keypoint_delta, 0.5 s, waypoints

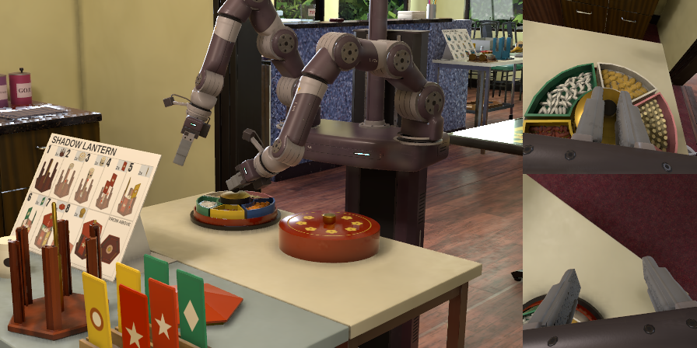R -224 447 2111, -37 93 -1, -2 1 100, 76. L -66 487 1962, -59 52 62, 73 1 69, 19. Base. Camera 583, 0 23 97, 100 0 0

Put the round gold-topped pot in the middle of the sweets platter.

R500500500 L501512501491500492505500504 B500500500
